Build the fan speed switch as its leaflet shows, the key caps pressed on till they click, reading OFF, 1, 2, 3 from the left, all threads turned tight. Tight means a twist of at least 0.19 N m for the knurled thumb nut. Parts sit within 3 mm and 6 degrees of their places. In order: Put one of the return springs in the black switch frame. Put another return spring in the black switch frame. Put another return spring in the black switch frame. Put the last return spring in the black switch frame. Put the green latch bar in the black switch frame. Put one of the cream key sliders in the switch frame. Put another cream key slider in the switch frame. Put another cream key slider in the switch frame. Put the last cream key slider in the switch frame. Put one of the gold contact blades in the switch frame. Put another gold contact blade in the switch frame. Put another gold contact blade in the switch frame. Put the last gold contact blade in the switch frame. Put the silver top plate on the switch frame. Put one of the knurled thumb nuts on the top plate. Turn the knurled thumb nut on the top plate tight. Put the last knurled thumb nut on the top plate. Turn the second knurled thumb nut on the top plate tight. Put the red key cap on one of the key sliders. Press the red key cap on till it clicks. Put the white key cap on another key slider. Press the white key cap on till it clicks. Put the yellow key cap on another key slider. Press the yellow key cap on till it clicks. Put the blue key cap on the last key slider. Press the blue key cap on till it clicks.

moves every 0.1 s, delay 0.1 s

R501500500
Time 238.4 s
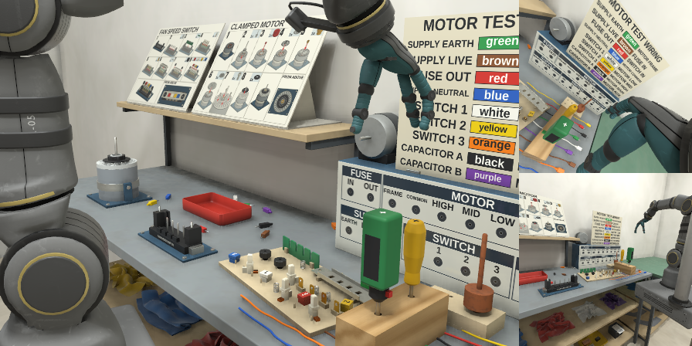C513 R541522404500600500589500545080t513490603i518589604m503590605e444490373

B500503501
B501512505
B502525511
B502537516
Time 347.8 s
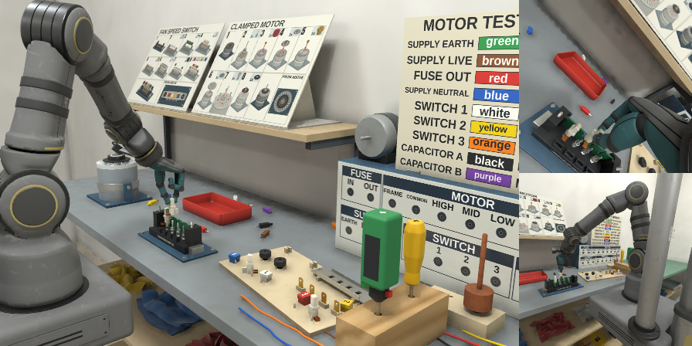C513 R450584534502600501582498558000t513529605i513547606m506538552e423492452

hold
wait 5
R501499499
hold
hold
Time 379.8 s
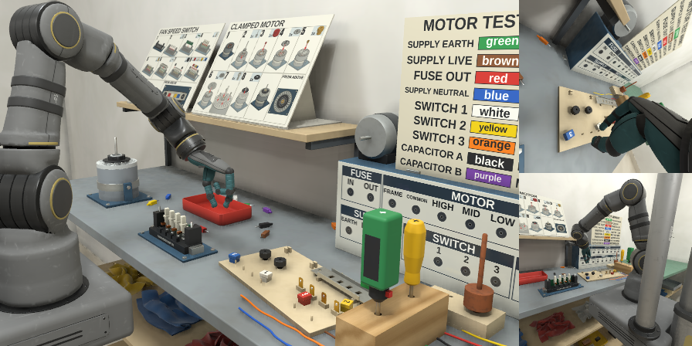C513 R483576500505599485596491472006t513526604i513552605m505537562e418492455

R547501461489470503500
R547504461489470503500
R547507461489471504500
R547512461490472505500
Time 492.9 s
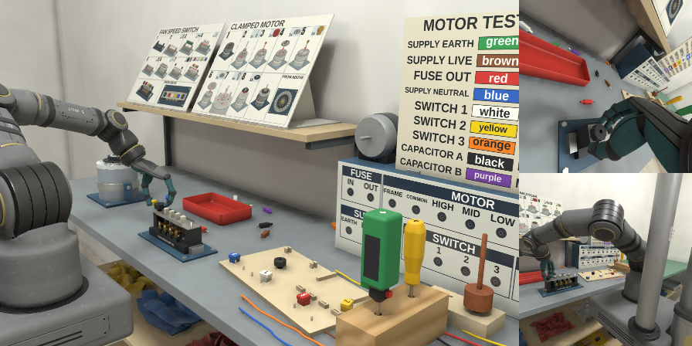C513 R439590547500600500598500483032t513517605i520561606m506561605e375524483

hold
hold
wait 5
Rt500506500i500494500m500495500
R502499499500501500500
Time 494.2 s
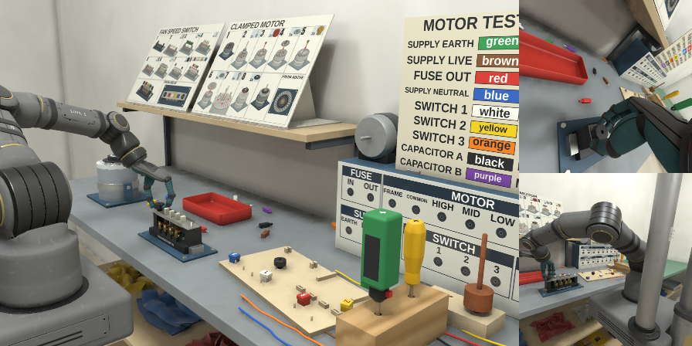C513 R440591547500600500597500474021t513522605i520556606m506556606e375526484

R500500500500515500500t503522492i499489496m499491496
Rt504529489i498486495m499488494
R501499499t505527489m499488494
R501499499t506528488i497485495m499486494
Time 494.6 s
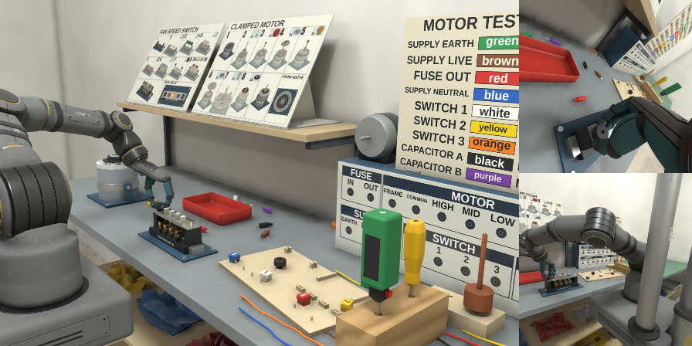C513 R440591547500600500591500460017t511524604i521554605m505555605e377529487

Rt506532485i497483493m499484492
Rt507535482i497481492m500482491
Rt508536481i497480492
hold
hold
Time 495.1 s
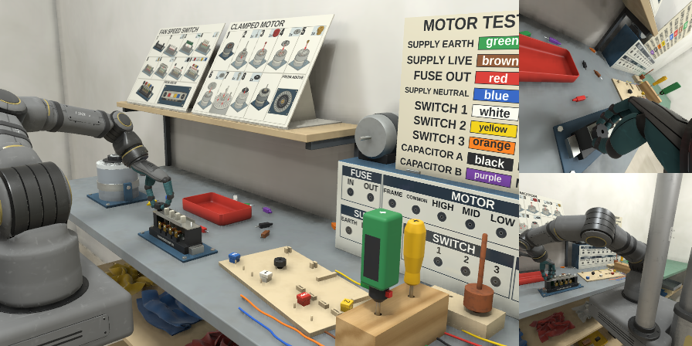C513 R440591547500600500591500459016t512524604i522553605m508554605e377529487

hold
R502499501500505500500
R502499501500510500500
R502499501500515500500
R501499501500516500500t508537480m495482491
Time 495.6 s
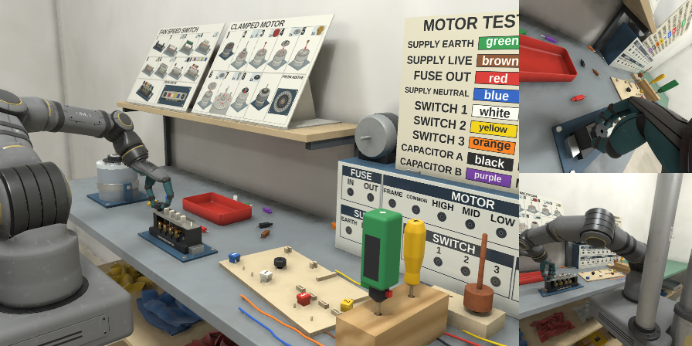C513 R440591547500600500589500455016t512524604i524552605m509554605e378529488

R501499500500512500500
hold
R502499499t511536480i493481491m502485492
hold
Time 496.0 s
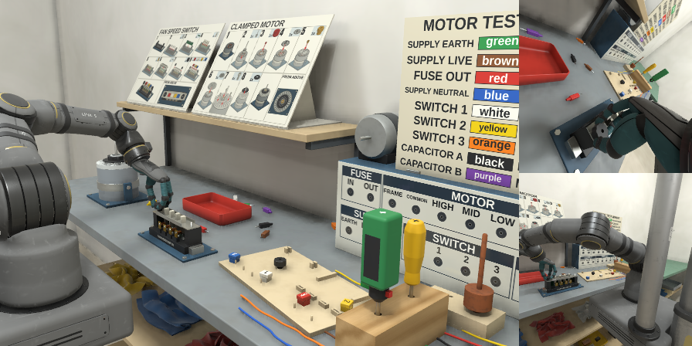C513 R439591547500600500582500443013t510526604i524552605m501551604e380531491

Ri492480490m503487493
hold
hold
Rt511536480i501477491m501487494
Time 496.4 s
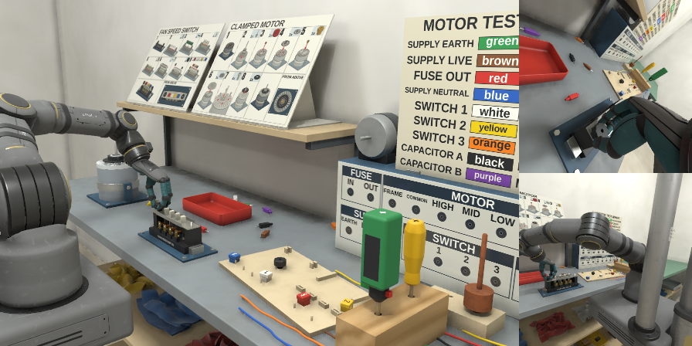C513 R439591547500600500582500443016t511525604i516556605m503551604e380531491

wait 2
Rt505520493i502488497m501494497
Rt499500500i499500500m500501500
Rt500499500i499501500
Rt500499500i499501500m500501500
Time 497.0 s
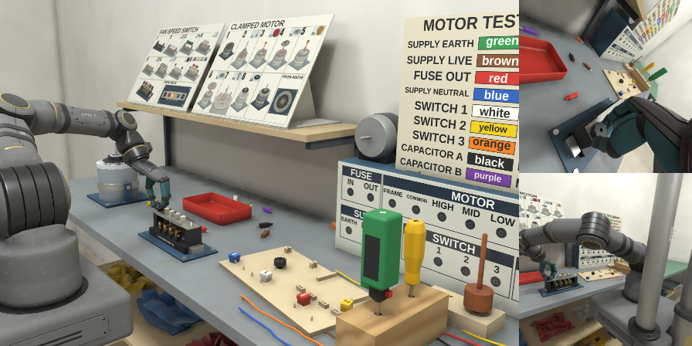C513 R439591546500600500582500442017t512524604i514557605m503551604e380531491

Rt501499500i499502500m500502500
Rt501498500i499502500m500503500
Rt502493499i501506499m501508500
Rt502493500i503505500m501510501
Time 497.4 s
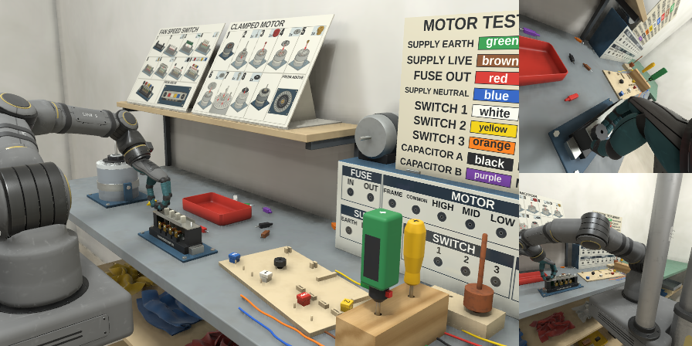C513 R440591547500600500582500442024t511520604i513560605m503555604e381531491

Rt501496500i505502500m501506501
Rt500500501i503499500m501504501
Ri503498500m502503501
Ri503499500m502503501
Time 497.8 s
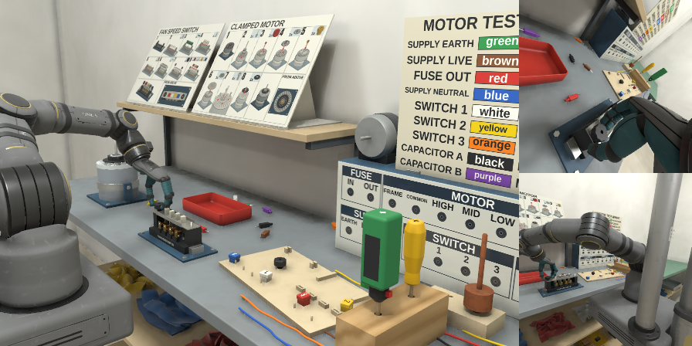C513 R440591547500600500582500442033t513516605i517562605m504560605e381531491

Rt500501500m502503501
hold
Rm501503501
hold
hold
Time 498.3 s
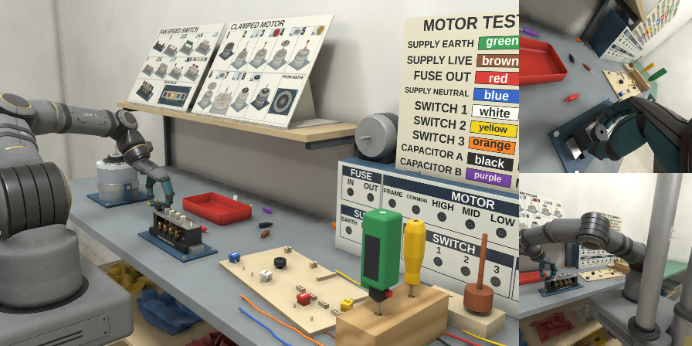C513 R440591547500600500582499442032t513517605i520562605m506562605e381532491

R501500500501489500500m500502500
R501499500501477500500
R501499500500461501500e480480475
R502499500500448501500m499501500
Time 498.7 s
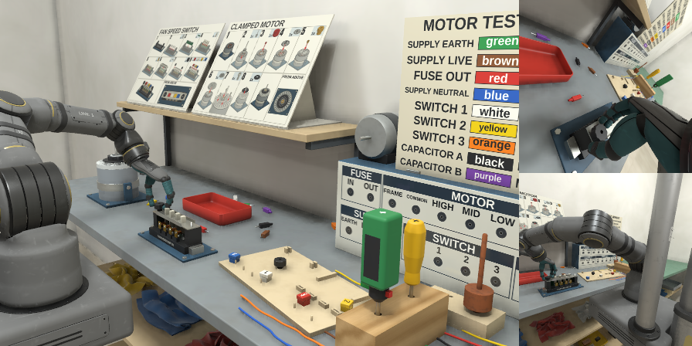C513 R440591547500600500589500454033t513517605i520561605m506563605e379530489

R501499499500440500500m499499500
R501499499500438499500m499498500
R500500499500444499500
R500501499500454499500
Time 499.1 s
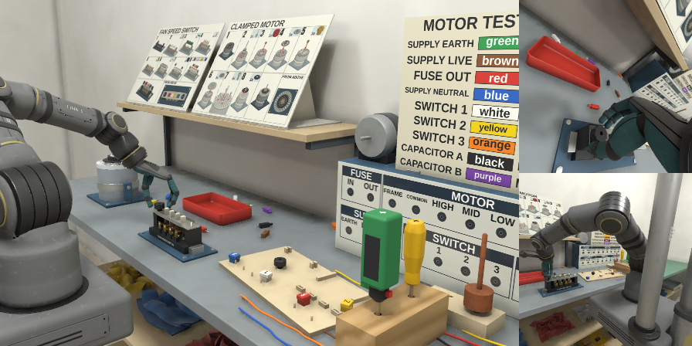C513 R440590547500600500599500515032t513517605i520562605m505562605e375519479

R500501499501470500500
R500501499501484500500
hold
R501500500500498500500
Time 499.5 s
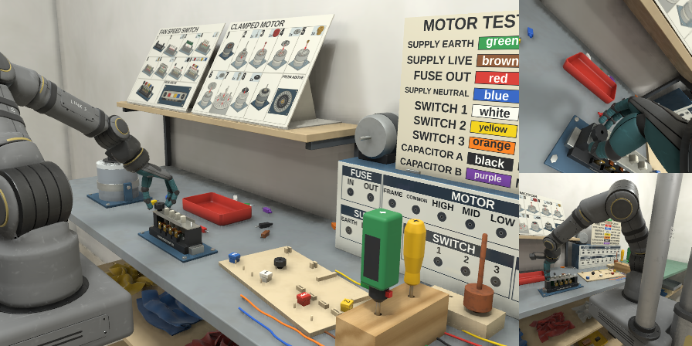C513 R440591547500600500588500547032t513517605i520562605m505562605e380509473

R501500500
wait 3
Rt500504500i500497500m500497500
R501500500500501500500t500506500i500495500m500495500
R500500501500507500500i500495500m500495500
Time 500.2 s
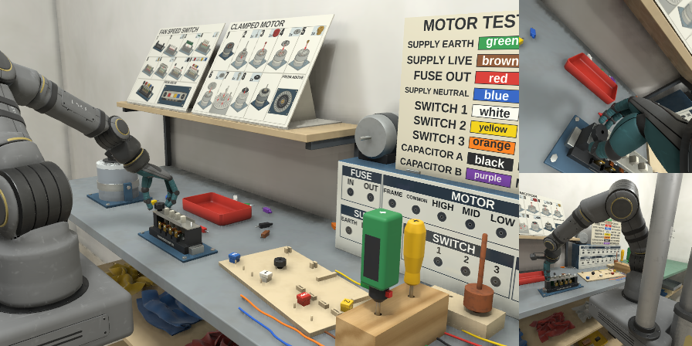C513 R440591547500600500588500548031t513518605i520561605m505561605e381509473

R500500501500513500500t500505500i500495500m500495500
R501500501500518500500t500500499i500495500m500495500
R501499501500520500500i500495500m500499500
R501500501500515500500t501510498i499497499m500496498
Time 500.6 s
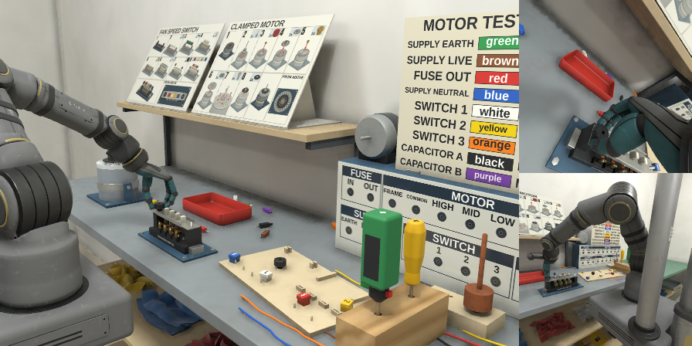C513 R440591547500600500593500538021t512522605i520555605m505556606e378512474

R500500500500509500500t503525492i498492497m500489495
Rt505536483i497485493m499482491
Rt505537481i498483493m499480490
Ri498483493
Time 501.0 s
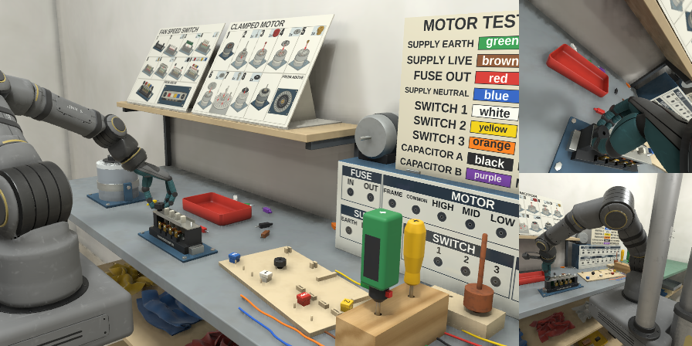C513 R439591548500600500597500525017t512524604i519553605m505556605e376516476

Rm499479490
Rt506536481i497485494
hold
Rt505534483i497486494m497480490
Rt504527489i497490497m497484493
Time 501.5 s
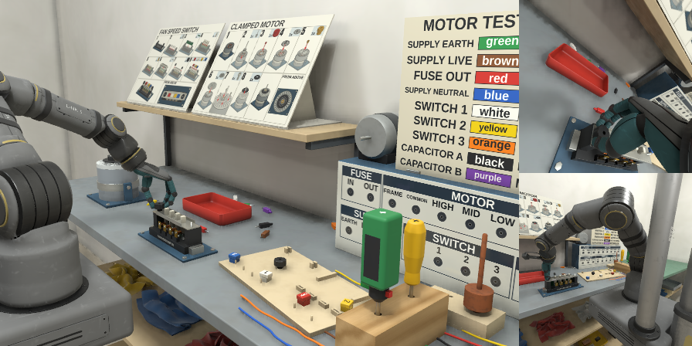C513 R439591548500600500597500525016t512525604i521552604m507556605e376516476

R502499499500501500500i497491497
R502499499500505500500t505530487i497489496m499482492
R502499499500510500500t505533483i497486494m499481490
R502499499500514500500t506536480i497484493m499479489
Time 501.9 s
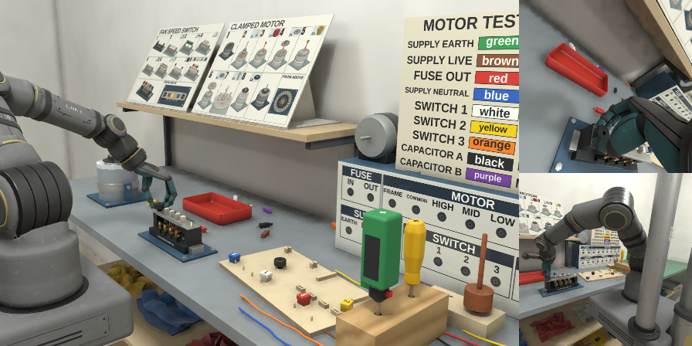C513 R439591548500600500597500523017t512525604i521552605m505556605e376516476

R502499499500515500500
Rt507536481
hold
R502499499500503500500
